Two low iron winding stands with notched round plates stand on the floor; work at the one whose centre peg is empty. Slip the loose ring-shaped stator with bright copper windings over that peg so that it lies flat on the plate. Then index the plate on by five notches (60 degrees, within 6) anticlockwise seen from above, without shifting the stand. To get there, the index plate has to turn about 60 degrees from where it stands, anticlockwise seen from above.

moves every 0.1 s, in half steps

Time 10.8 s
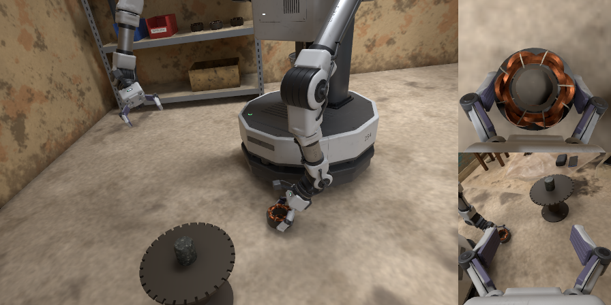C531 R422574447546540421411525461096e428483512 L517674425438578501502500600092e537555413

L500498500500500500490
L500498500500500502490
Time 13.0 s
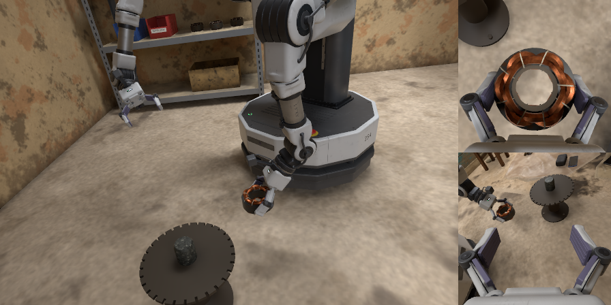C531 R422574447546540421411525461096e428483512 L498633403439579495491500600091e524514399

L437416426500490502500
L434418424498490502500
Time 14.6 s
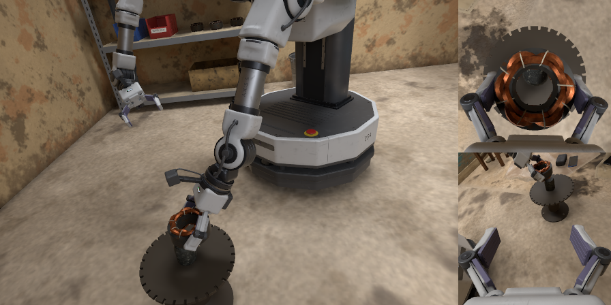C531 R422574447546541421411525461096e428482512 L458610358439578485476500597091e523502397

hold
hold
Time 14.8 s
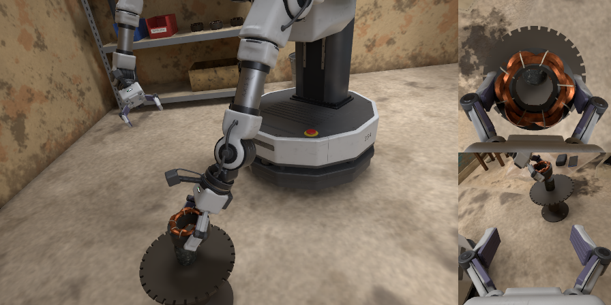C531 R422574447546540421411525461096e428482512 L458610358439578485476500597091e523502397

L504492506
hold
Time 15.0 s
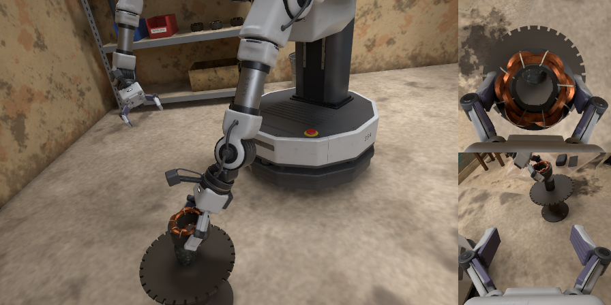C531 R422574447546541421411525461096e428482512 L459610358439578485476500597091e523502397

hold
hold
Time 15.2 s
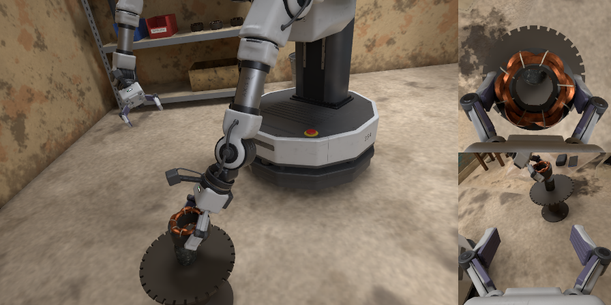C531 R422574447546540421411525461096e428482512 L459610358439578485476500597091e523501397

L488496499
L474500496
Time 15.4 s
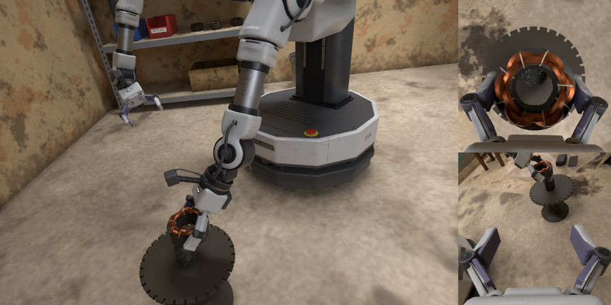C531 R422574447546541421411525461096e428482512 L457610358439578485476500597091e523502398

L470506496
L478510498
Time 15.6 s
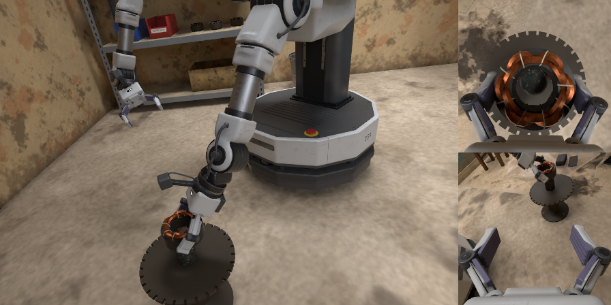C531 R422574447546541421411525461096e428482512 L454612358440578485476500597091e522506399

L490512499
L498516500
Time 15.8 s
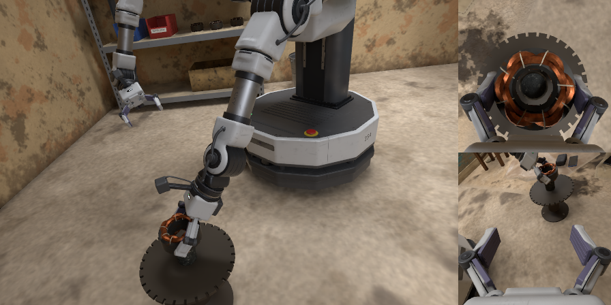C531 R422574447546541421411525461096e428482512 L453614357440578485476500597091e522509400

L502522500
L504530502
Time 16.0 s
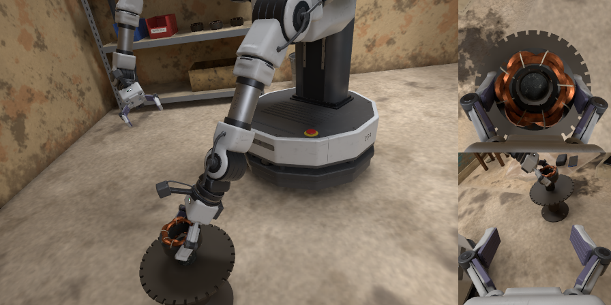C531 R422574447546541421411525461096e428482512 L453617357439578485476500597091e523512400

L504540502
L504544502
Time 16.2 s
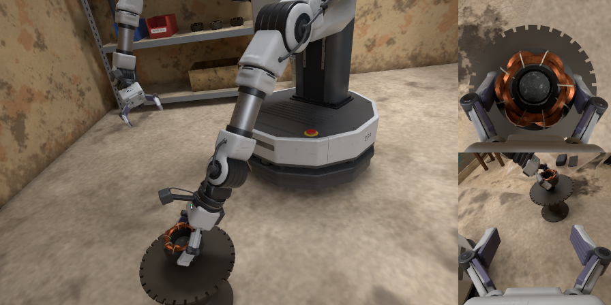C531 R422574447546541421411525461096e428482512 L453622357439578485476500597091e523518401

L502538502
L502526502
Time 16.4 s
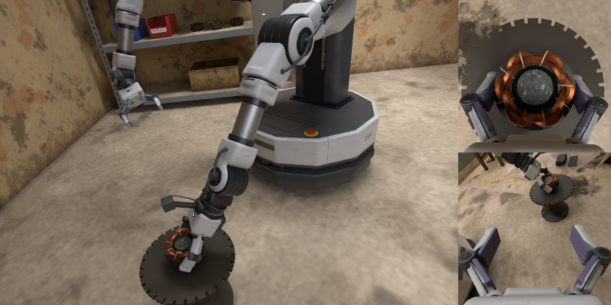C531 R422574447546541421411525461096e428482512 L453626357439578485476500597091e525524402

L502510502
hold
